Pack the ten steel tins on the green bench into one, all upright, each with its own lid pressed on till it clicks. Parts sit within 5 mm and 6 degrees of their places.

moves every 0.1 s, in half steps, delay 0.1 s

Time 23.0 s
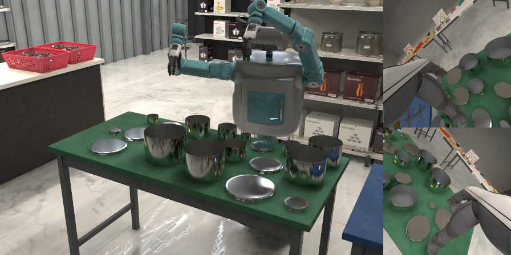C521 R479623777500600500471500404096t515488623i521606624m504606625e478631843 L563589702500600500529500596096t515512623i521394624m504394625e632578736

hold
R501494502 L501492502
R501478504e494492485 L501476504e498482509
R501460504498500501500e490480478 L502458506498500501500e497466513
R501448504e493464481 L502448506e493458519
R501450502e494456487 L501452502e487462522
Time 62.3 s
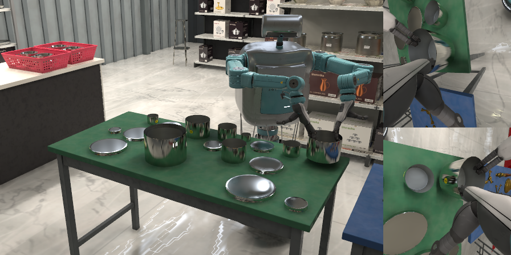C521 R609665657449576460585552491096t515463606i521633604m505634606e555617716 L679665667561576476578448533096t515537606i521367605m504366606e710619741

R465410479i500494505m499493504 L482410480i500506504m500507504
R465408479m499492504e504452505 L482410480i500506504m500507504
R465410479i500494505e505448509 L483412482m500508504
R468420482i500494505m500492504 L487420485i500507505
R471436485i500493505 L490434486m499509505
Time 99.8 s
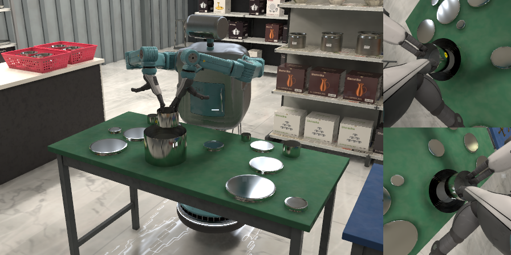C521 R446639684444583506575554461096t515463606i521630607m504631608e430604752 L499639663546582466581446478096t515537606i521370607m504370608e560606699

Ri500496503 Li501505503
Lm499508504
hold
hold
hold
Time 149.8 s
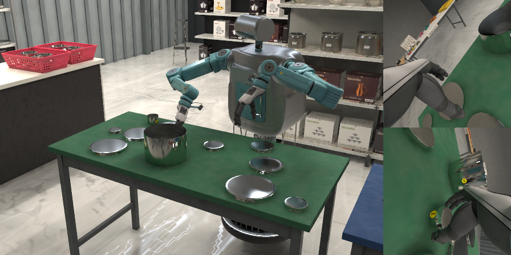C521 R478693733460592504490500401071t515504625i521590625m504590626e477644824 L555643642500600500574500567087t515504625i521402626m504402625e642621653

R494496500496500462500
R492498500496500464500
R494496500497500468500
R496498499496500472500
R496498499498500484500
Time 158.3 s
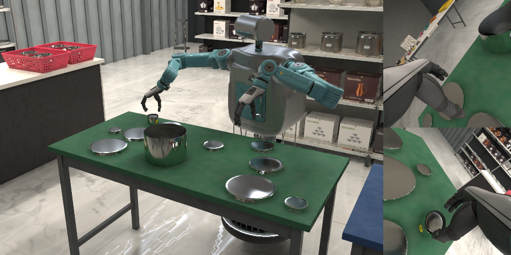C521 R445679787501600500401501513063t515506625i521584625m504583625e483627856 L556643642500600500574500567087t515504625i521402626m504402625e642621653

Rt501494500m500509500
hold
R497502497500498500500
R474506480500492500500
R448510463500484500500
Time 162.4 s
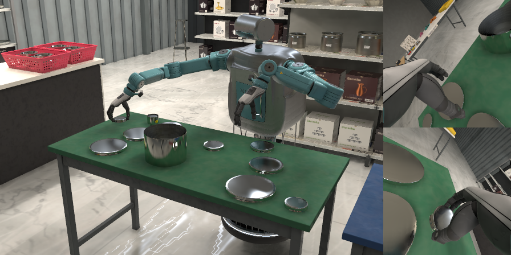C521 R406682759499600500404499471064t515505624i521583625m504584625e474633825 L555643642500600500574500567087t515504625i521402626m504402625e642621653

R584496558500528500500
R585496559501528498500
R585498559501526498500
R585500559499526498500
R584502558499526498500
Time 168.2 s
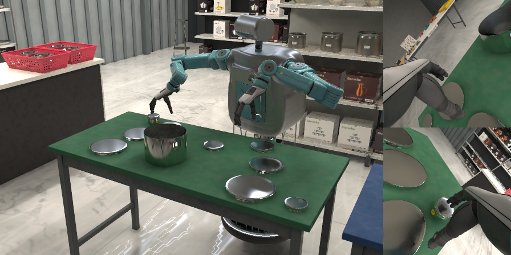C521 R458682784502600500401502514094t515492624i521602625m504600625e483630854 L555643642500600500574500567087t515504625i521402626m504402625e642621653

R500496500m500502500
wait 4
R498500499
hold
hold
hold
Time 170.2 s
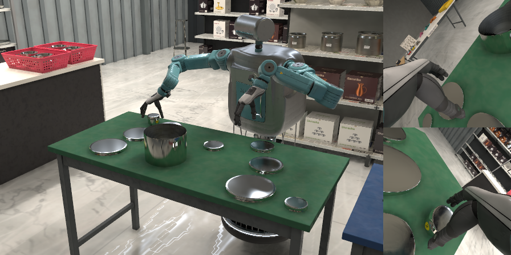C521 R445689786500600500401500513096t515492624i521602625m504602625e483631854 L555643642500600500574500567087t515504625i521402626m504402625e642621653

R510500497
Ri500496500m500495500
R504500499t500505500i500496500m500495500
Rt500505500i500496500m500495500
Rt500506500i500497500m500495500
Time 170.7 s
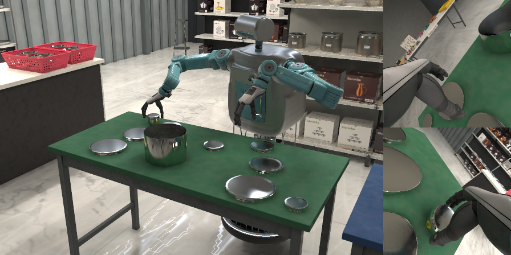C521 R447689785500600499401500514083t515498624i521597626m504596625e483631854 L555643642500600500574500567087t515504625i521402626m504402625e642621653

Rt500505500i500497500m500495500
Rt500505500i500497500m500495500
Rt500505500i500497500m500495500
Rt500505500i500497500m500495500
Rt500505500i500497500m500495500
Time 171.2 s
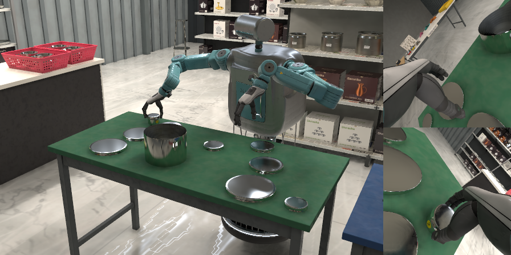C521 R447689785500600499401500514069t515506624i521591626m504589625e483631854 L555643642500600500574500567087t515504625i521402626m504402625e642621653

Rt500499500i500497500m500501500
Ri500497500m500501500
R500498500i500497500
Ri500497500
Rt500503500i501500500m500499500
Rt500508500i500498500m500498500
Rt500512500i500496500m500496500
Ri499494500
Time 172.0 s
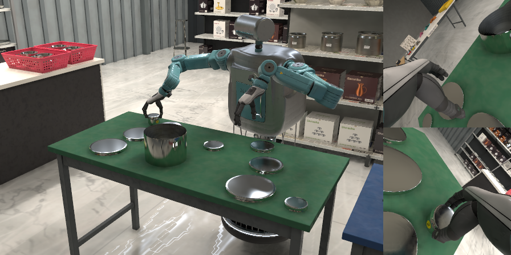C521 R447689785500600499401500514064t515508624i521587626m504588625e483631854 L555643642500600500574500567087t515504625i521402626m504402625e642621653

Rt500510500i500493500m500495500
hold
Ri500493500
Rm500495499
R500496500
R502472493500498500500
R503444482500496500500
R507428459500490500500e484488473
R513426436500484500500
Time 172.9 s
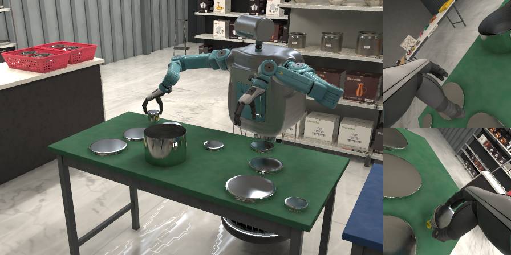C521 R447681783500600499401500512063t515508625i521586626m504587625e483630854 L555643642500600500574500567087t515504625i521402626m504402625e642621653

R517434419500478500500
R519446410502476499500
R519456403500474500500
R520462401500474500500
R522466400500474500500
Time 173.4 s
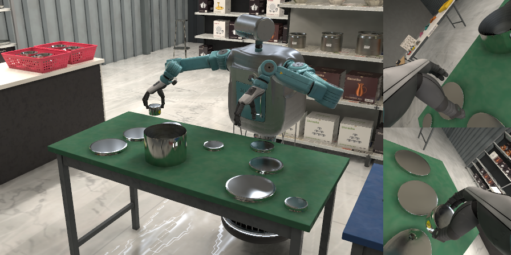C521 R452666760500600500400500491063t515508625i521586626m504587625e476631837 L555643642500600500574500567087t515504625i521402626m504402625e642621653

R522470399500474500500e487494416
R522472399498474501500e492488417
R520470399498474501500
R520470399500472500500
R522470399500472500500
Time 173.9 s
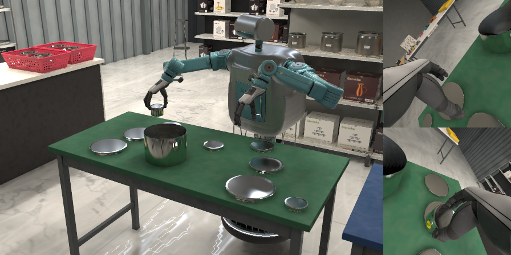C521 R457658733500600500406500467063t515508625i521586626m504587625e473629814 L555643642500600500574500567087t515504625i521402626m504402625e642621653

R522470400498474501500
R522470400498474501500
R520470399498474501500
R522470399498472501500
R522472399499472502500t501511499i499494500m500496500e531470423
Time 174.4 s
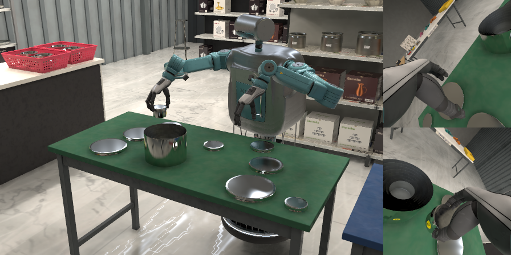C521 R463651706501600500417501445063t515508625i521586626m504587625e477625792 L555643642500600500574500567087t515504625i521402626m504402625e642621653

R522478399499474502500e538470421
R519490397498474501500e546476421
R520508399498474501500
R517538412498476501500
R514566430498482501500
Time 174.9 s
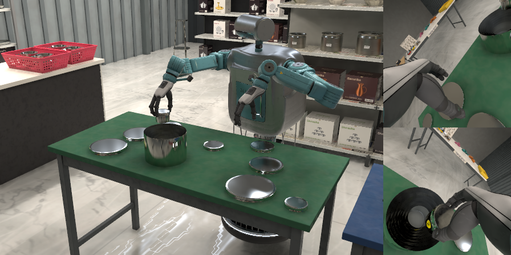C521 R468649679500600500433500426063t516509624i521586626m504587625e488618770 L555643642500600500574500567087t515504625i521402626m504402625e642621653

R507578457498488501500
R502574479
R500548494
hold
hold
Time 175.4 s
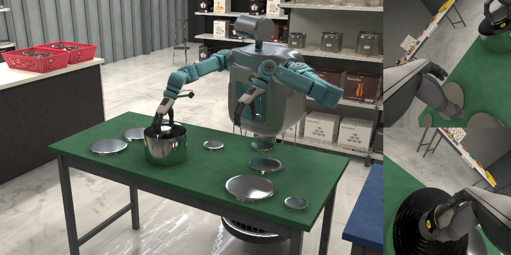C521 R470664671500600500438500421063t516509624i521586626m504587625e496625762 L555643642500600500574500567087t515504625i521402626m504402625e642621653

hold
hold
R501512504
R502526506
R501536504
R501540502
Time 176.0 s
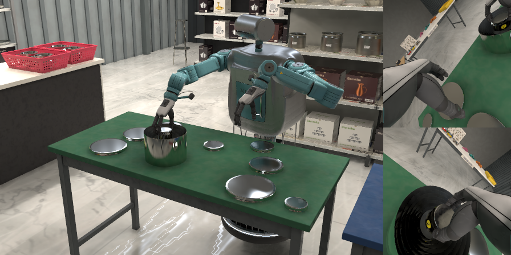C521 R470667672500600499438499421063t516509624i521586626m504587625e495627763 L555643642500600500574500567087t515504625i521402626m504402625e642621653

R502534499t499510500m501496500
R500526500
R500514500
hold
hold
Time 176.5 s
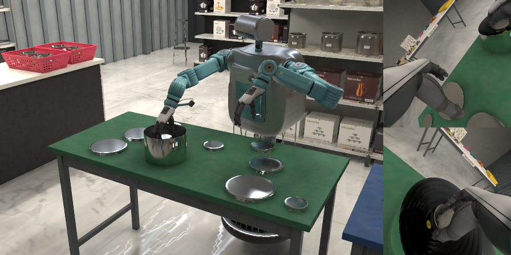C521 R470675672500600499438499421063t515508625i521586626m504587626e495631764 L555643642500600500574500567087t515504625i521402626m504402625e642621653

R502500499t500508500i500495500m500497500
R502498499t500503500i500498500m500499500
Rt500499500i500501500m500501500
R500492500t500499500i500502500m500502500
R500470500t500498500i500502500m500502500
R500444500t500497500i500502500m500502500e493466498
R500424500t500495500i500503500m500503500
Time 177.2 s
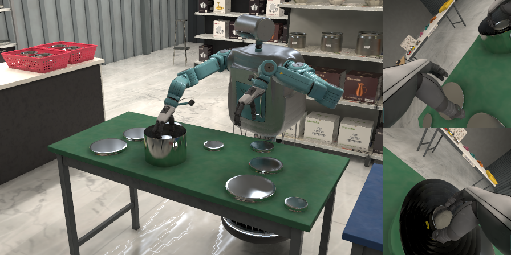C521 R470672672500600499438500421067t515507625i521588626m504589626e495630764 L555643642500600500574500567087t515504625i521402626m504402625e642621653

R500422500
R502450499
R500482500
hold
Ri500501500
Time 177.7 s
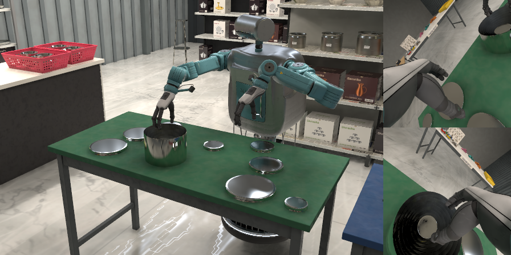C521 R470658672500600499438499421074t515502625i521591626m504592626e495622763 L556643642500600500574500567087t515504625i521402626m504402625e642621653

hold
B501506506
B504517516
B506530528
B507541539
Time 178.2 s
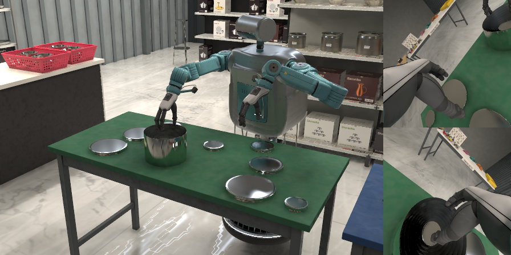C521 R474658667500600499440499420075t515502625i521592626m504592626e497622758 L560643639501600499573500568087t515504625i521402626m504402625e646621651

B508549547
B510556553
R502500499 B510561557
B510562559
B510561559
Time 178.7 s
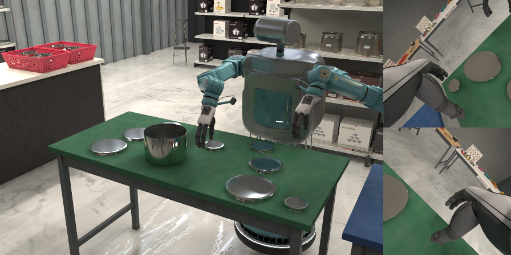C521 R520658616500600500458500409075t515502625i521592626m504592626e520622716 L610643606500600500557500582087t515504625i521402626m504402625e686621638

B509558556
B508553550
B508545542
B507535534
B504524523
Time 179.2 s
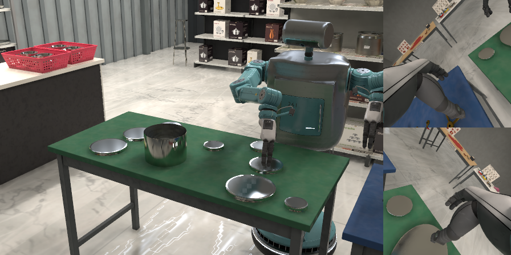C521 R572658580500600500476500403075t515502625i521592626m504592626e554622675 L662643587500600500541500591087t515504625i521402626m504402625e733621633

B502512512
hold
hold
hold
hold
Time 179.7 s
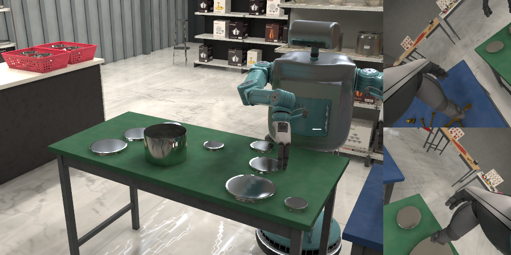C521 R580658575500600499479500402075t515502625i521592626m504592626e563622667 L670643585500600500538500593087t515504625i521402626m504402625e743621633

hold
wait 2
Lm500501500
Lt500502500i498498500m500517497
Lt500505499i496495499m501543480
Lt500507498i495494498m501548461
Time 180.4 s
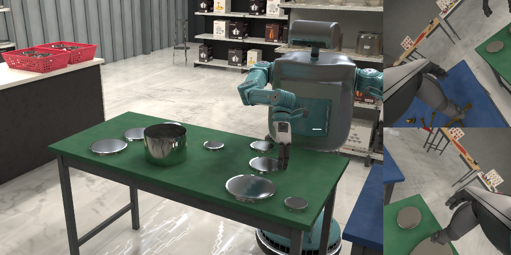C521 R581658575500600499479500402075t515502625i521592626m504592626e563622667 L670643585500600500538500593085t515504625i521401626m504407625e743621633

Lt500506498i496495498m501533458
Lt500504499
hold
Lm501501494
Lm501500495
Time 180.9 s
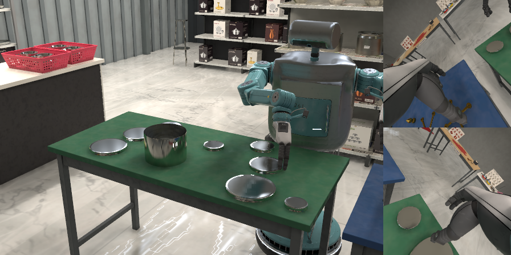C521 R581658575500600499479500402075t515502625i521592626m504592626e563622667 L670643585500600500538500593072t515512623i515394624m506456579e743621633

hold
Rt500498500i499502500m500495499 Lm500500499
Rt500494500i497507500m500477491
Rt500489499i496510499m501457470
Rt500489498i495509498m502460455
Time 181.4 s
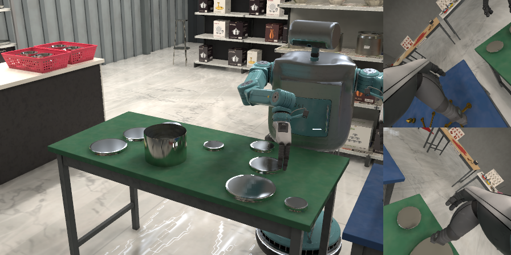C521 R581658575500600499479500402074t515500625i520595626m504583623e563622667 L670643585500600500538500593072t515512623i515394623m506456574e743621633

Rt500492498i497507498m502478464
hold
Rm500498493
Rm500500495
hold
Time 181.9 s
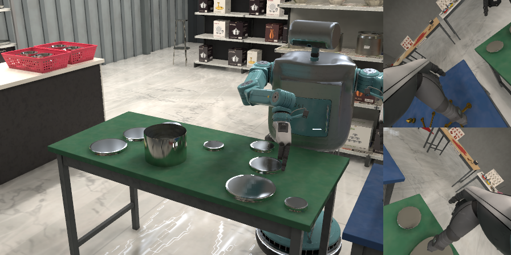C521 R581658575500600499479500402071t515488623i515606624m506543578e563622667 L670643585500600500538500593072t515512623i515394623m506456574e743621633

R500502500t501508502i500493502 L498502499t500492502i500508502
R500512500499502496500t501514502i500487502 L475518492501500504500t500487502i500514502
R501524498497504490500t500516501i500484501 L450536483505500509500t500484501i500516501
R501534496496506487500t500503501i500498501 L431550476506500513500t500496501i500503501
R501538496496506487500t500507500i500495500m500500498 L424556471506500513500t500490501i500510501m500500498
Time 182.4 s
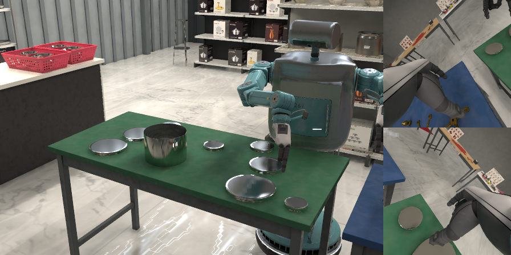C521 R581660575503600499477499403053t516501624i515593626m506544574e562624668 L665647583497600501538500593053t515500625i515408625m506456574e740623631

R501540498496506487500t500504500i500498500m500499500 L420558472504500513500t500497500i500503500m500500499
R501540498496506485500t500502500i500495499m500500501 L418558473504500515500t500500499i500501499m500500501
R501540496494506485500t500501499m500500501 L420558472504500515500t500501499i500498499m500500501
R501540496494506487500i500502500 L419558471504500515500i500502500
R501540498496506487500t500506500i500498500m500500499 L420558472504500515500t500489500i500513500m500500498
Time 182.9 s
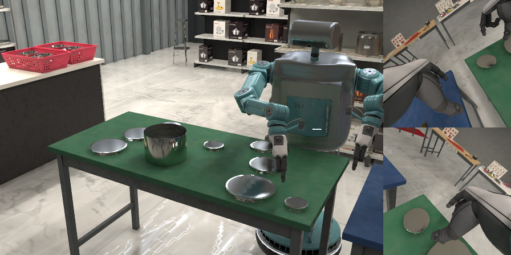C521 R582670574515599495472499404046t515505625i515589626m506543574e560632670 L645660577486599506538499593047t515496625i515412626m506457574e725632625

R501540498496506485500t500501500i500499500 L420560472504498513500t500501500i500501500m500499500
R501540496496506485500t500505501i500494500m500500499 L420558472504498513500t500501500i500496500m500500501e433526492
R501540496496506487500t500497500i500499500m500500501 L419558471504500515500m500500501
R503540497496506487500i500501500m500500501 L419558471504500515500
R503540497496506485500 L420558472504500515500
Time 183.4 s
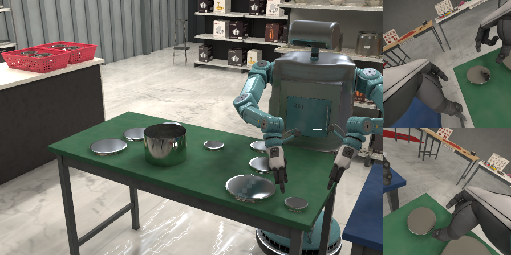C521 R583681572528595489467499406041t516509625i515586626m506544574e559639672 L621677569472595512538500593044t515494625i515413626m506456574e707640622

R499536498496504487500t500499500 L427552475504500513500
R501530498495504489500 L440542477503500512500
R502518499 L465526485
R500508500499502498500
L499500498
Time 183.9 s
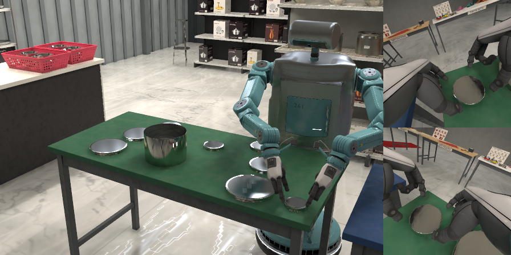C521 R584690572538591485463500407045t515506624i515588626m506544575e560645673 L604690564463592516538499593045t515495625i515412626m506456574e689645624

hold
hold
hold
R501514502t500504500i500497500 L499514502501498502500t500496500i500503500
R501528502500498500500t500510500i500491500 L499530502t500491500i500509500
R501538502t500511500i500490500 L499540502t500489500i500510500
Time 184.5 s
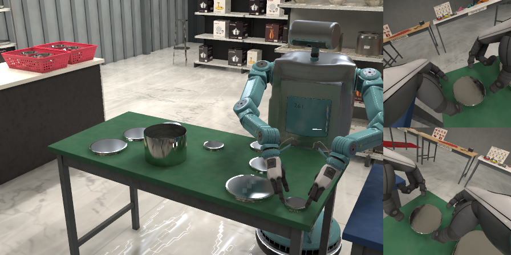C521 R584690572538591485462500407044t515507624i515587626m506544575e560645674 L604690563462591515537500593044t515494625i515413626m506456574e688645624

R502536499t500510500i500490500 L496536501t500490500i500511500
R508524498t500500499i500498500m500500499 L493524504t500492500i500505500
R512508497t500504499i500494499m500500497 L489508505t500498500i500505500
R511506495t501504500 Lt501501499i500504499
R507506496t502505500i501494499m500500497 L492508502t502498499i501508498m500500497
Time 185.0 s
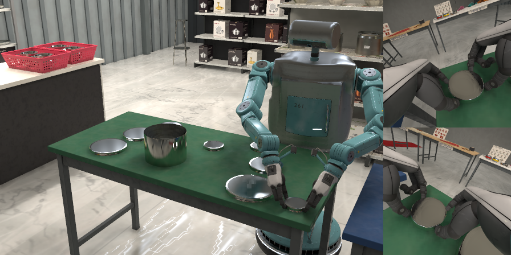C521 R585697572538591485463500407028t514517624i515577626m506544573e563647673 L603697564462591515537500593028t514483625i515424626m506456574e686648626

R508506498500500500500m500500497 Li501506499
Rt503506500m500500497 Lm500500497
Rm500500497 Lm500500497
hold
Rm500500497 Lm500500497
hold
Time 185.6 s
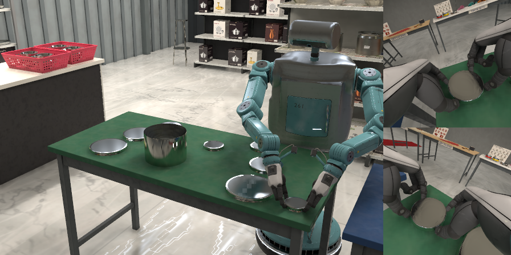C521 R585697571538592485463500407028t514517624i515576625m506544567e564647673 L603697564462591515537500593028t514484624i515426625m506456569e686648626

R506502498 L493502504t503496500m500500497
R505474496e489486499 L490474503
R500440494 L487440499
R498404492 L485406498
R497390490 L484390496e497446482
R495384489 L482384495
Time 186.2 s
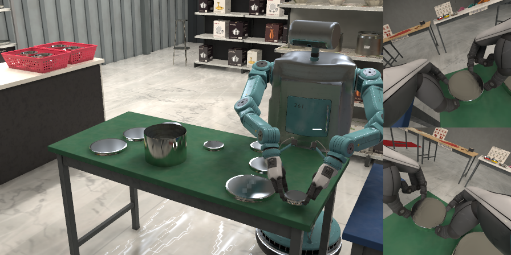C521 R584686571537592485463500407028t514517624i515576625m506544566e560642672 L602686563462591515537500593028t514484624i515426625m506456566e686644624

R495384489 L482384495
R495394491 L482396497
R498412492 L485412498
R501448496 L490446501
R503478497
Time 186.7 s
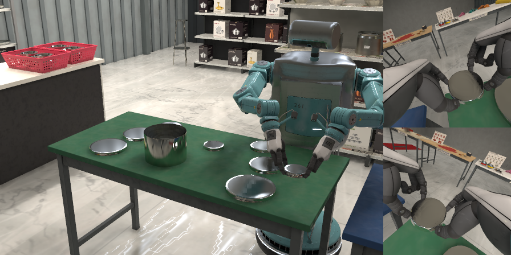C521 R581659568537592485463500407028t514517624i515576625m506544566e559629669 L599659561462591515537500593028t514484624i515426625m506456566e683630621

Rt504506500i500495500m500501500
hold
B500499499
B498493493
B495483482
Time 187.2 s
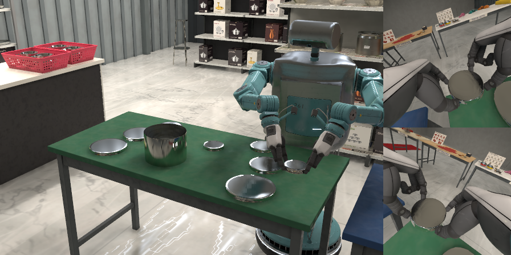C521 R580657568537592485463500407028t514517625i514575625m506544566e559627669 L599657561462591515537500593028t514484624i515426625m506456566e682628621

L490496507 B492471468
B489461456
B485452447
B483445440
B481441435
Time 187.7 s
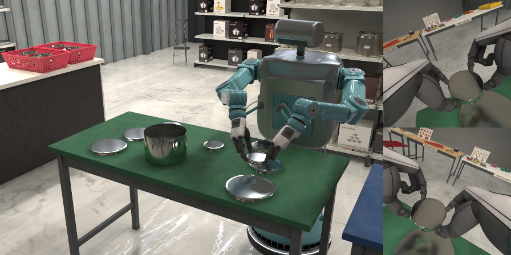C521 R551657586535592481453500412028t514517625i514575626m506545566e537627693 L568657577464591519547500588028t514484624i515426625m506456566e653628629

B481440432
B481441433
B482444437
B484450444
B487458452
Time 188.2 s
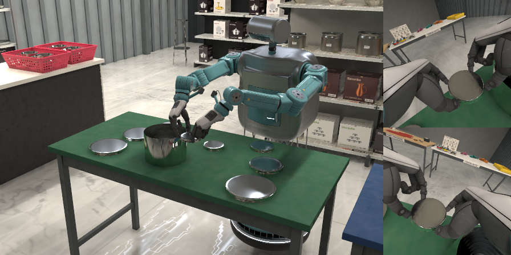C521 R487657645529591472431500428028t514517625i514575626m506545566e505627746 L501657631471591528569500572028t514484624i515426625m506456566e601628655

B490467462
B493477475
B497489488
hold
hold
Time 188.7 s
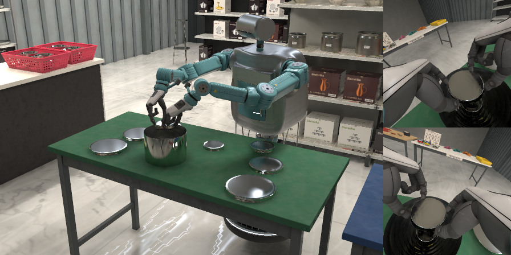C521 R464657677526591469422500437028t514517625i514575626m506545566e495627775 L476657662475592531577500563028t514484624i515426625m506456566e578628673

hold
Lt504496500
hold
hold
R504524501 L497522511
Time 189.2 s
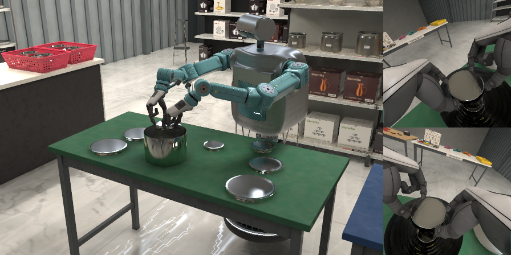C521 R464657677525592469422500437028t514517625i514575626m506545566e495627775 L476657661474591531577500563028t514484624i515426625m506456566e579628673

R504548507 L495546518
R502558508 L493558521
R502552506 L495552518
R505532503 L497532513
hold
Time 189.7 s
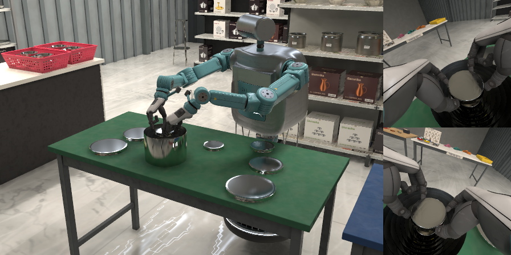C521 R464668679525592469422500437028t513517625i514575626m506545566e494634778 L476667663474591531577500563028t514484624i515426625m506456566e579634674

hold
hold
R505508495 L497508505
R505516495 L497518505
R505520495 L495520505
